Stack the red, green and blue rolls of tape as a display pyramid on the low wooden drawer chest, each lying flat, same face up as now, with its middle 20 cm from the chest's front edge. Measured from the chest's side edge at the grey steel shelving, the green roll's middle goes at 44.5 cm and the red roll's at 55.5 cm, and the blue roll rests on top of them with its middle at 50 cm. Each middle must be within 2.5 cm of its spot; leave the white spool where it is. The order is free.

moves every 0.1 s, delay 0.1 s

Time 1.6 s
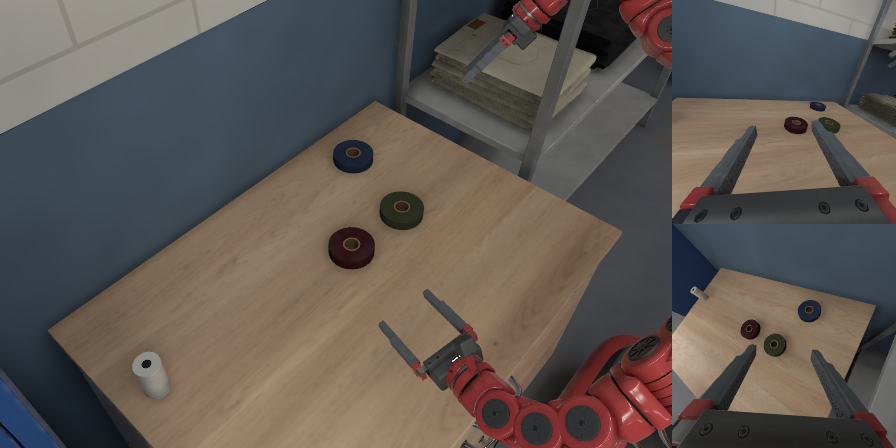C548 R566679511437577490527534590080e643640486 L527710390449516585582477553080e602669338

Le505515521
Le503514519
L501499504500500500470e503512521
L498502513498498500500e501515530
L495505526496497499500
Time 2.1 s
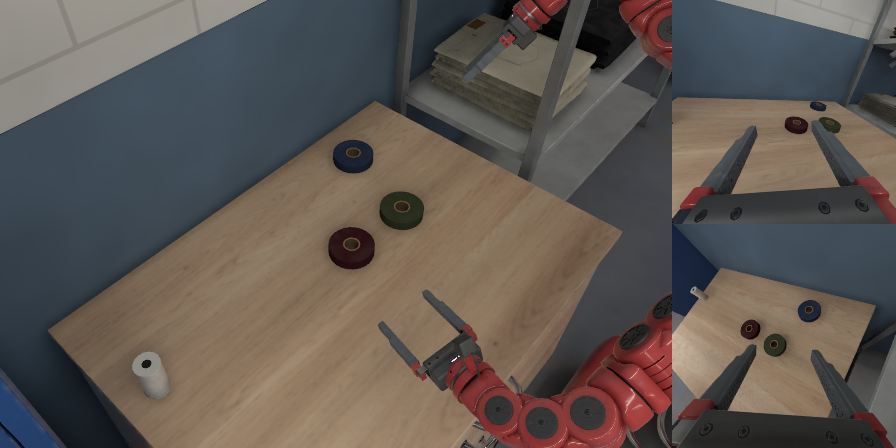C548 R566679511437577490527534590080e643640486 L527711391449517584581477554076e603676348

L490508539492494498500
L487510551489492496500
L485511558487489495500
L485512560485487494500
L486512560484486494500
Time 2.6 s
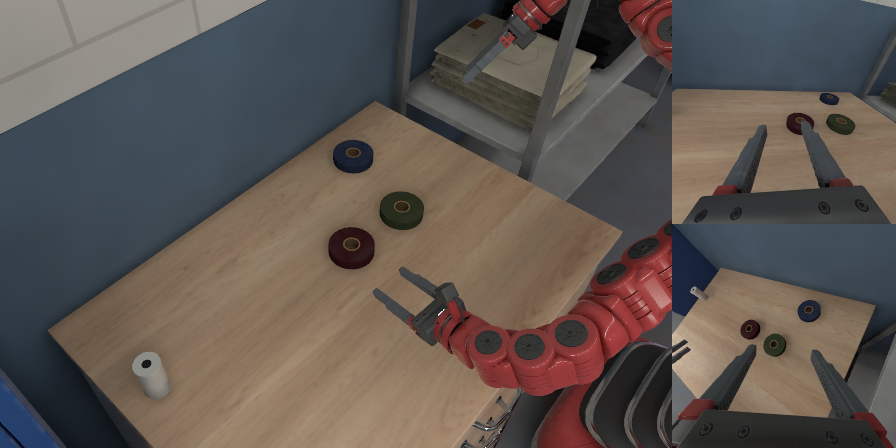C548 R566679511437577490527534590080e643640486 L521716413441534574573482566050e605678381

L485513558483486494500
L484514558482486494500
L483515557483487495500
L482517554485489495500
L482517547488491497500
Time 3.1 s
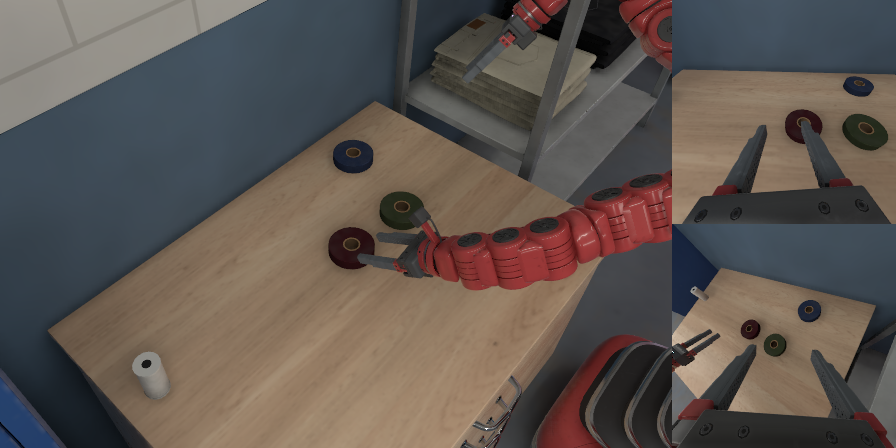C548 R566679511437577490527534590080e643640485 L514723435434554553559493581050e607673405

L482513533491493499500
R501498499 L487510520494496500500
L493505509
hold
hold
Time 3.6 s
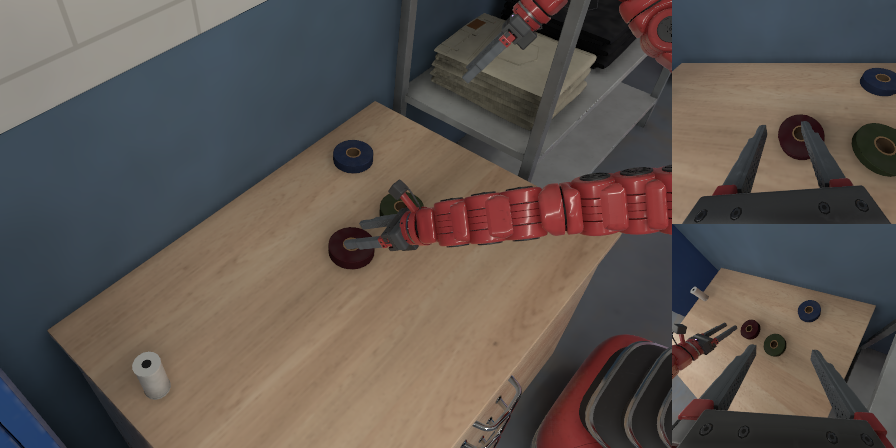C548 R566679511437577490527534590080e643640485 L508729446432561541552500585050e601670411

hold
R501499500
hold
L502498500
hold
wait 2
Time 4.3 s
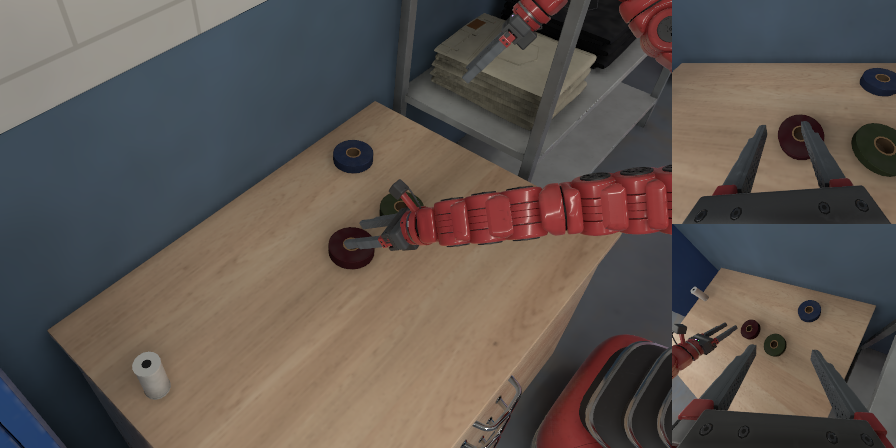C548 R566679511437577490527534590080e643640485 L508728447432561542553500585050e602670411

hold
R501503500e500505502 L501502500e498503500
R501510500e500511502 L501509500e498510500
R501517500e501518501 L501517499e498518499
R501519500e500521501 L501519499e498520498
R501515500e500517502 L501515499e498516499
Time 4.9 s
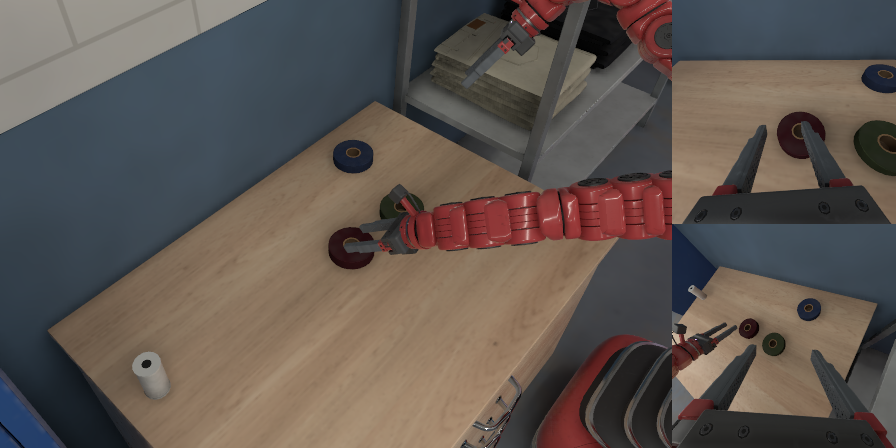C548 R566684511437577490527534590080e643646485 L508734446432561542553500585050e601675411

R501507499e499509503 L501507500e499508500
hold
hold
hold
hold
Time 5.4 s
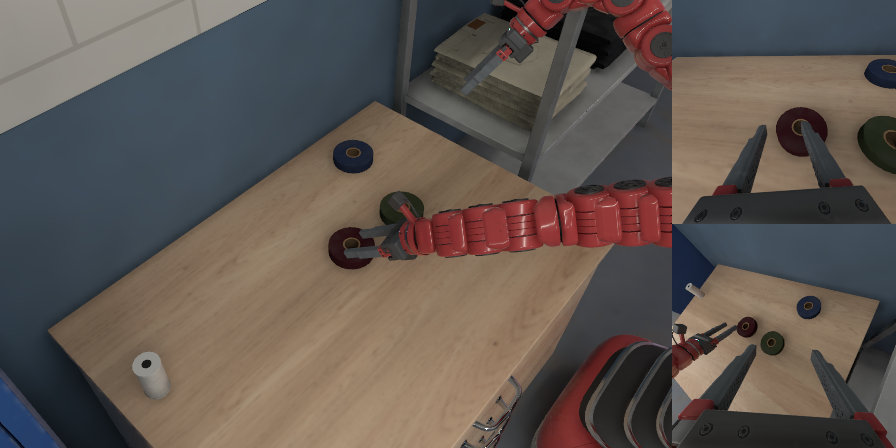C548 R566686511437577489527534590080e643648485 L508736447432561542553500585050e601677411

hold
L496502503
L491507507
L487515509
L486520509e462498477
L488520507501500500500e460494482
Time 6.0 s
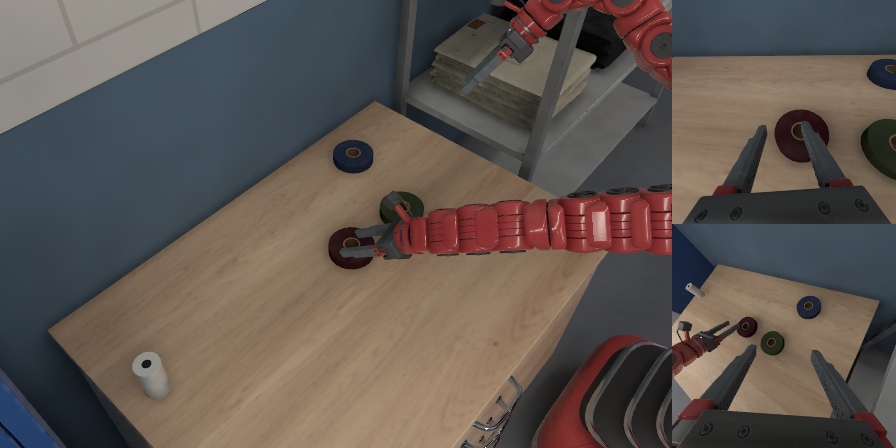C548 R566686511437577490527534590080e643648485 L505740450432561542553500585050e593677405

L491516502501499500500e469495492
L495515498e486505502
L499514498500499499500e500514510
L499507501e505515512
L499501502500500501500
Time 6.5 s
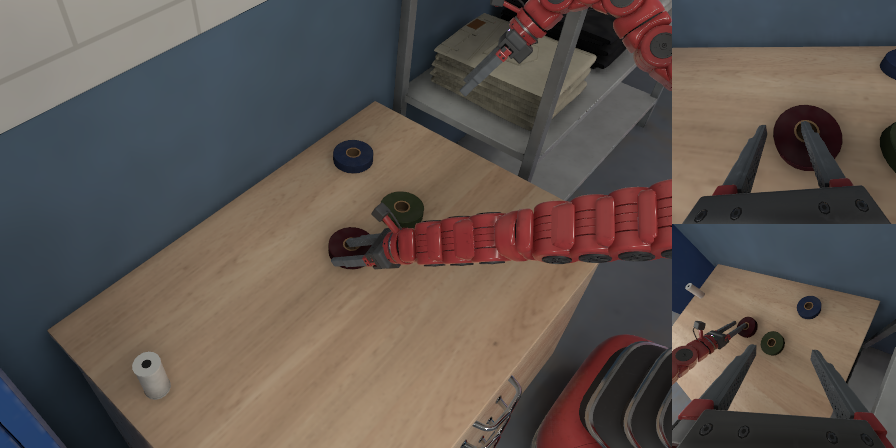C548 R566686510437577490527534590080e643648485 L502748450433561542552499585050e586679404

hold
hold
L502498501500500500460
L502498500500500500460
L502497500500500500460
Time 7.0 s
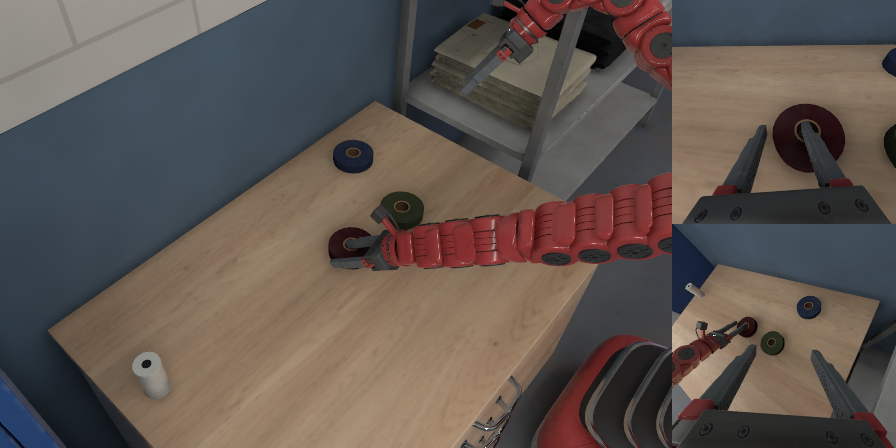C548 R566686511437577490527534590080e643648485 L501749451432561542552499585050e588681405

hold
hold
hold
L501498499500500500461
hold
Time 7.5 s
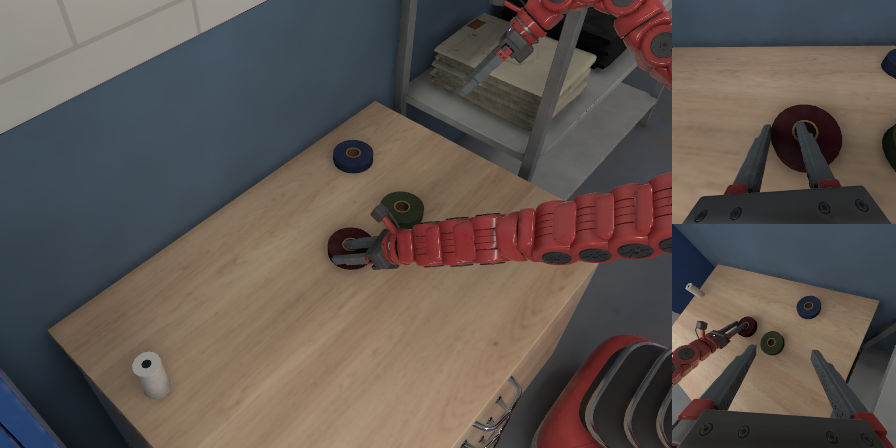C548 R566686511437577490527534590080e643648485 L501748451432560542552500585035e588681406

L501497500
L501491501e504502503
L501483501
L502473500
L501468499
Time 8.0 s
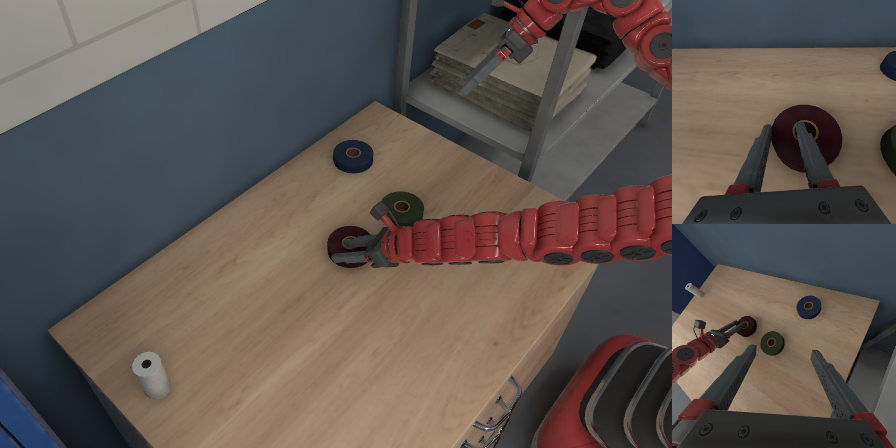C548 R566686511437577490527534590080e643648485 L501745451433561542552499585035e591682407

L501477499
hold
L500496500
L500497500
hold
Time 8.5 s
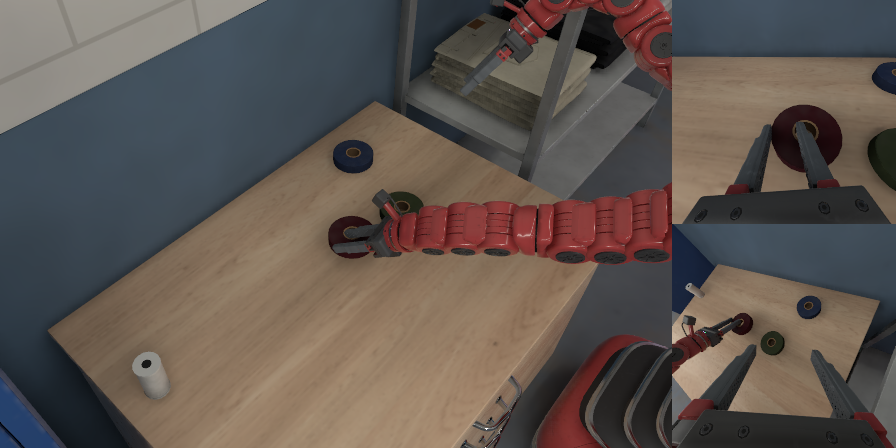C548 R566686511437577490527534590080e643648485 L502739451432561542552499585035e594682408

hold
L504497491500499500500
L508497482500498500500
L515497468500495501500
L520498458500492500500
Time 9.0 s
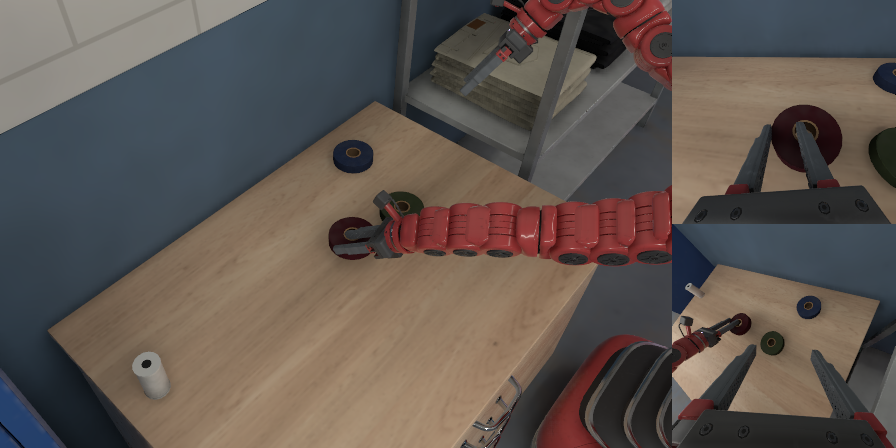C548 R566686511437577490527534590080e643648485 L503738447432561541551499586035e598685406

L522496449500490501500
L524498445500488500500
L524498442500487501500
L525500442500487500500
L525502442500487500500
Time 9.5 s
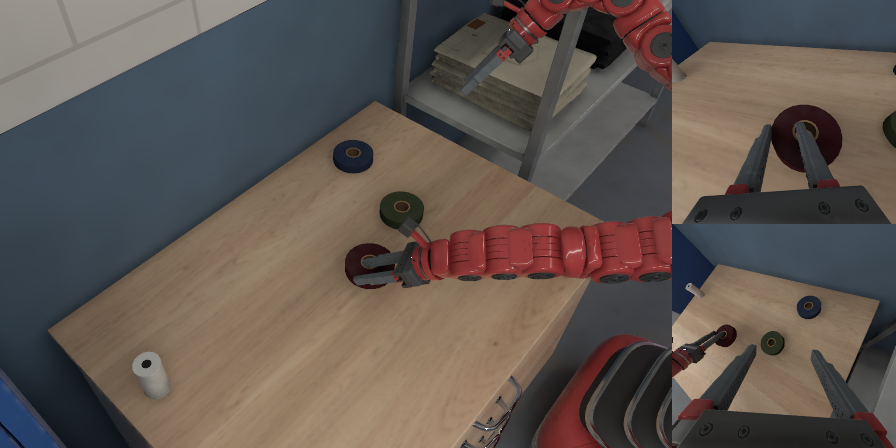C548 R566686511437577489527534590080e643648485 L512737427426560531538500592035e612690402

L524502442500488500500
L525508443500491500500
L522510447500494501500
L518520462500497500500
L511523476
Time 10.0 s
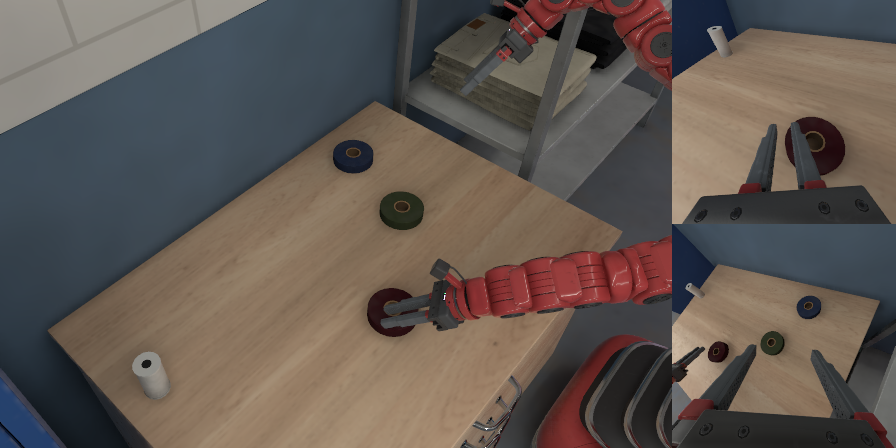C548 R566686511437577489527534590080e643648485 L524740400423560519523499597005e627695392

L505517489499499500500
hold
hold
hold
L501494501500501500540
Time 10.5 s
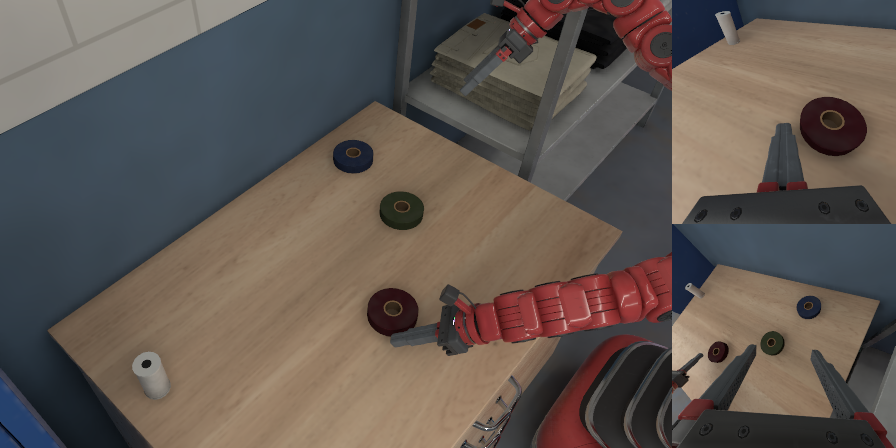C548 R566686511437577490527534590080e643648485 L526746396422561518522500598000e628696390

L500489503500502500540
L498485511500504500540
L497486519500505500540
L495494526500506500535
L495505528500506500500
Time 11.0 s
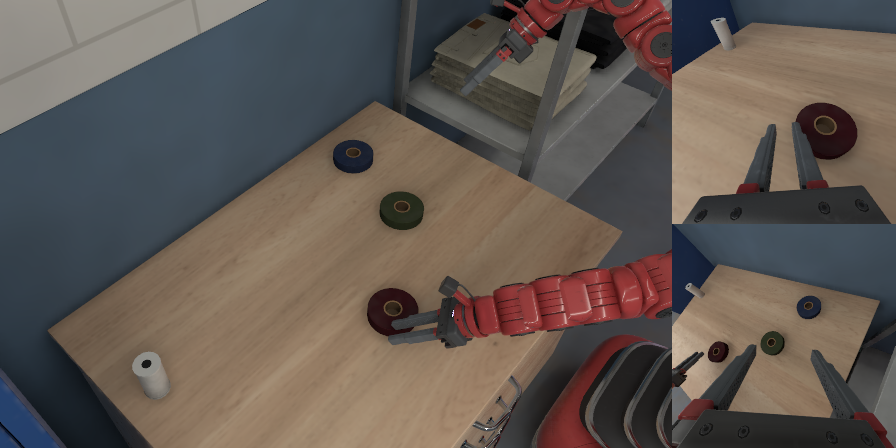C548 R566686511437577490527534590080e643648485 L525741400423561521527500596036e626695392

L496514522
L498518513
L500516505
L502515502
L501510500
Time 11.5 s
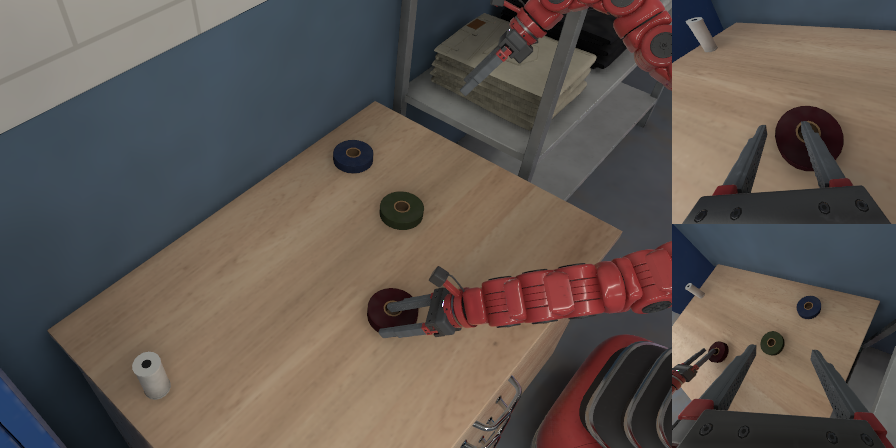C548 R566686511437577490527534590080e643648485 L523748408425561525531500595050e624696393

L501507499
L501507499499500500460
L501507499499501500460
L501507499499501499460
hold
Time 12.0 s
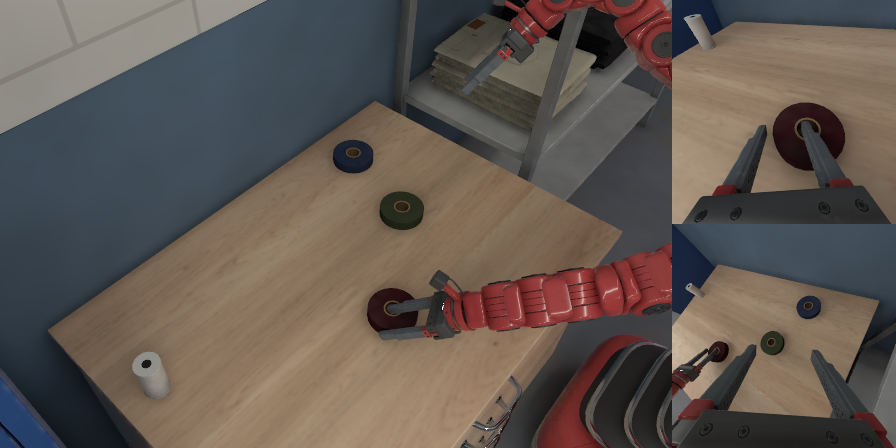C548 R566686511437577490527534590080e643648486 L523749408424559525531499595050e623697392

hold
hold
hold
L501506498498500500460
L501505499498500499490
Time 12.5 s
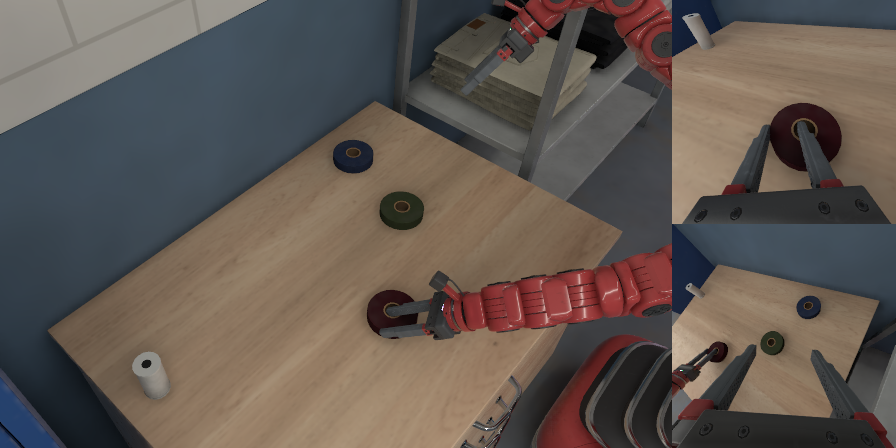C548 R566686511437577489527534590080e643648486 L523749408424560526531499595038e623697392

L501500499499500499490
L501492499499500499490
L501480499
L500470499
L501475498
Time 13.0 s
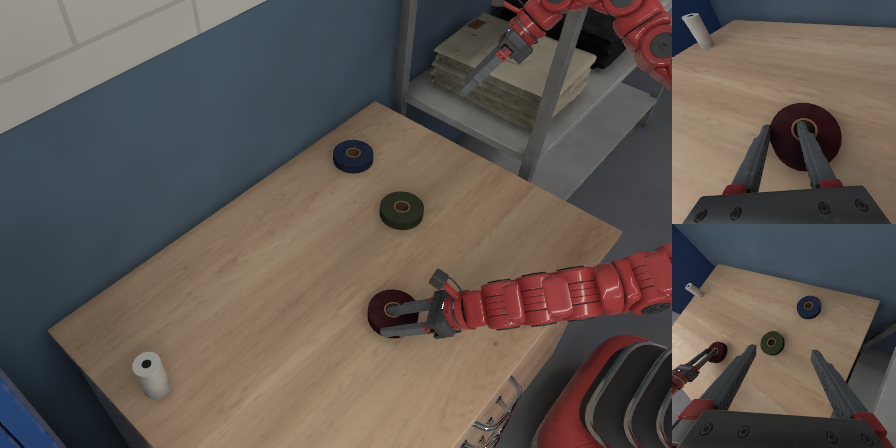C548 R565686511437577489527534590080e643648485 L523745408425561525531500595038e624695394

L502487500
L500495500500500501500
hold
L501499500
L502498498e500501496
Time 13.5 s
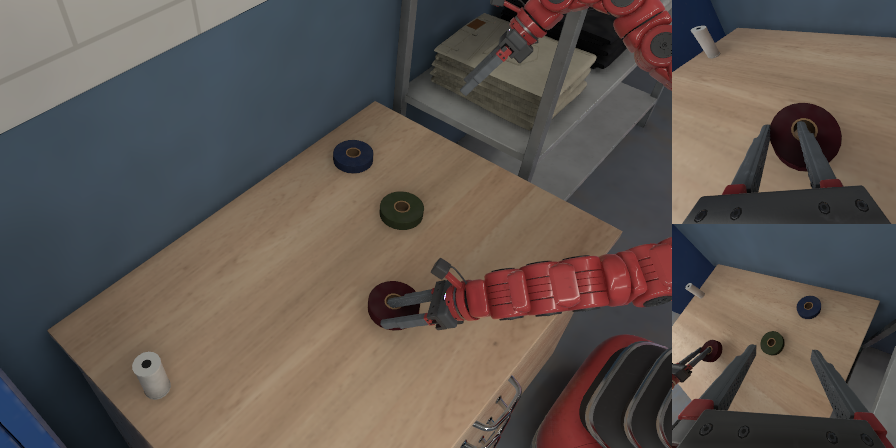C548 R566686511437577490527534590080e643648485 L523741408424561525531500595038e624694395

L503496492500499500500e502501494
L505496485500497500500
L508501475500495500500
L509508469500493500500
L507515474500494500500
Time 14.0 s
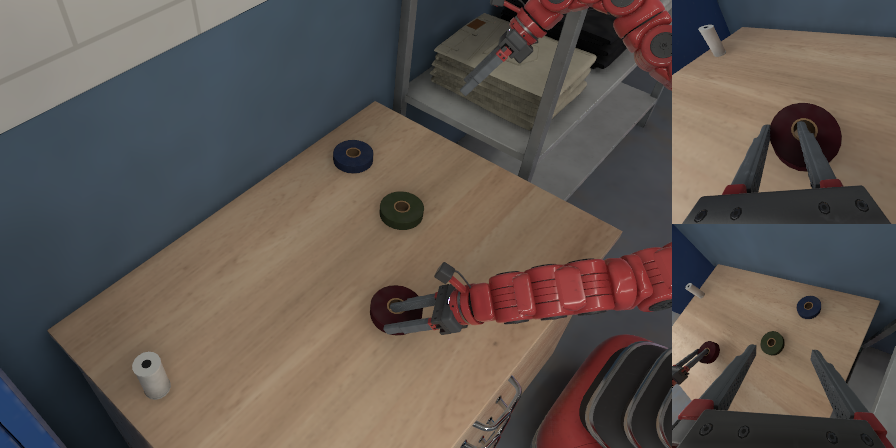C548 R566686511437577490527534590080e643648485 L525741402424561522528500596038e627695391

L504520484
L502519494500498500500
L501514498
hold
L501502499
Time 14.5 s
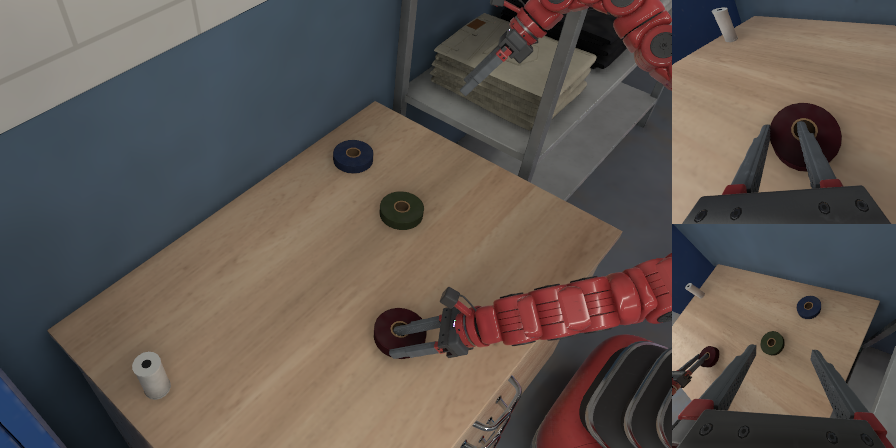C548 R566686511437577490527534590080e643648485 L526748396423561518523500597038e628697389

hold
L501500500
hold
L501500500499500500512
hold
L501499500
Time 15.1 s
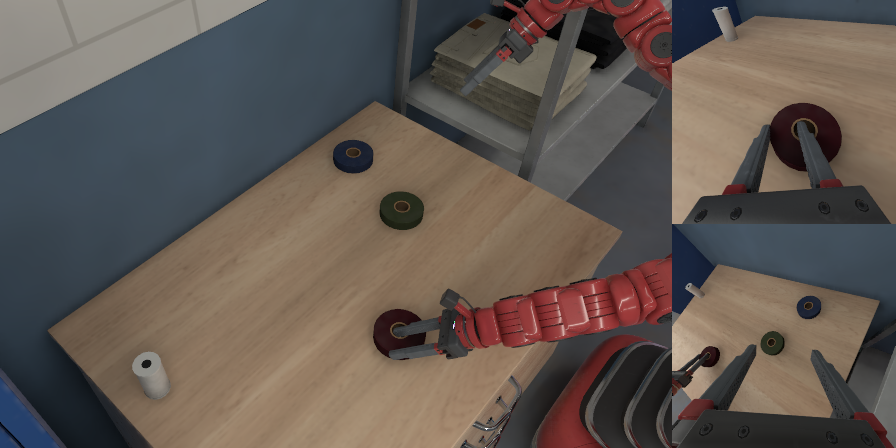C548 R566686511437577490527534590080e643648485 L526749396422560518523500597040e628697389

L500497500
L501495501
L501488503
L502480508
L505474523500502500500e507491519
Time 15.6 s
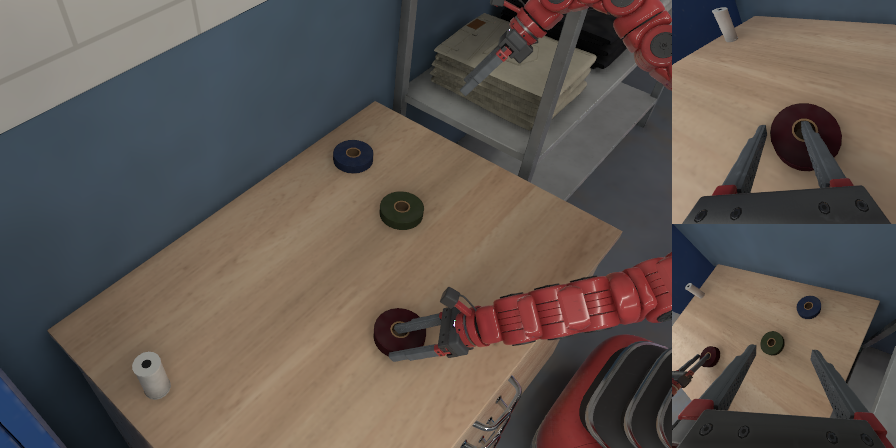C548 R566686511437577490527534590080e643648485 L526747397423561518523500597050e629696391

L510473539500504500500
L515479554500507500500
L517483561500510500500
L518489565500514500500
L518492567501517500500e505496517
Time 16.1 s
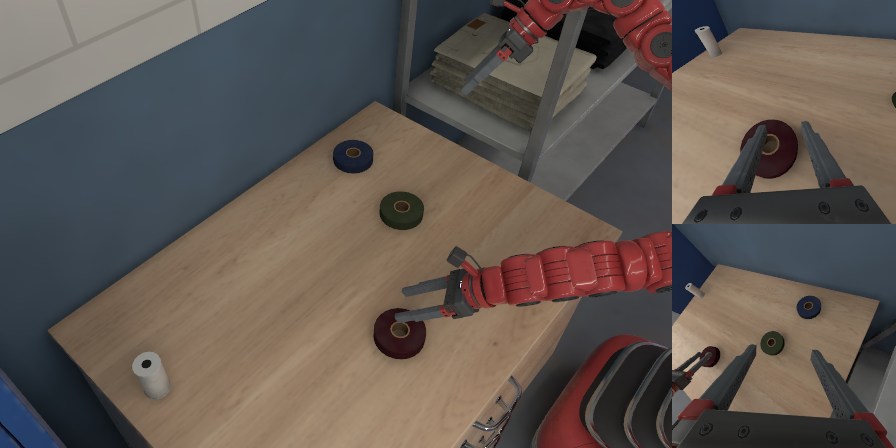C548 R566686511437577490527534590080e643648485 L530738414424561523529501596050e632693402

L517494567501518500500e502498512
L517494567500518500500e498498512
L518495568500519500500
L518496568500519500500
L518498567500519499500
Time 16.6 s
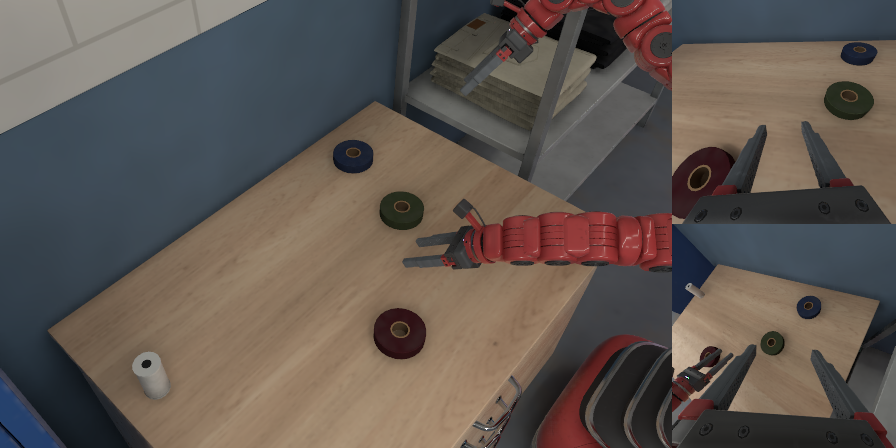C548 R566686511437577490527534590080e643648485 L538735447434561543556501583050e633690411

L518499566500518499500
L516499565500516500500
L514500562501514500500
L511502551501511500500
L506501538501508500500
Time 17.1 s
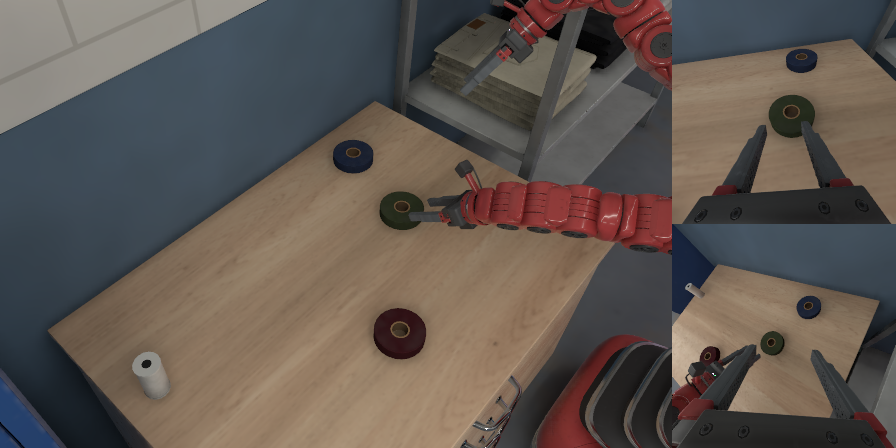C548 R566686511437577490527534590080e643648485 L545736476447562558574501567050e628688420

L503502523
L501501512
L500500504500501500500
hold
hold
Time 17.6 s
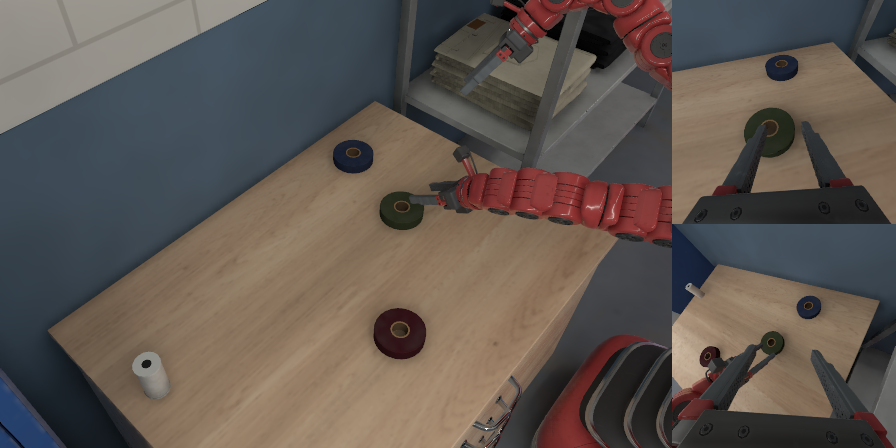C548 R566686511437577490527534590080e643648485 L546737484450562561578500563050e626687422

hold
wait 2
L497502505
L493506510
L489513515
L487518515501500500500
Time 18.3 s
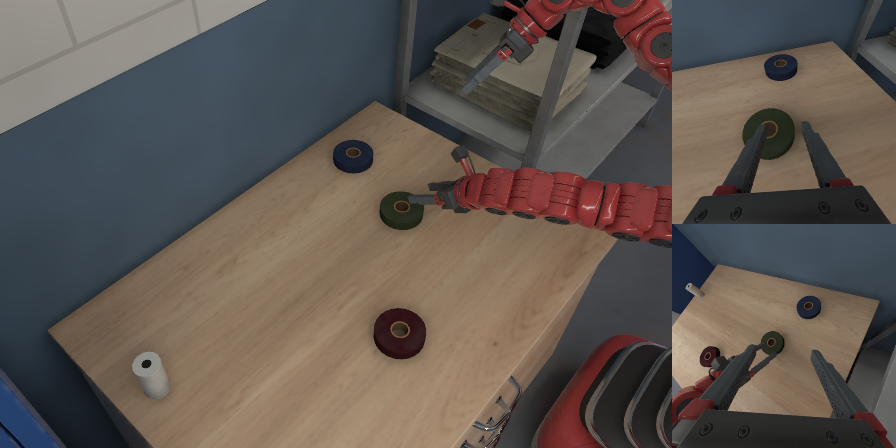C548 R566686511437577490527534590080e643648485 L544738487451562561578501563050e621687423

L492522511
L494518506
L499515502
L500512500
hold
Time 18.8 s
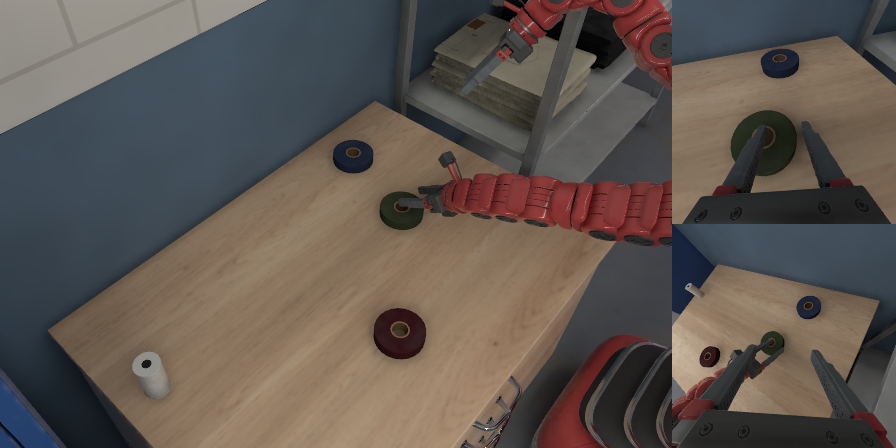C548 R566686511437577490527534590080e643648485 L541746491451562562578500563050e615687423

hold
hold
L500498500500500500460
L500499500500500500460
L500499500500500500460
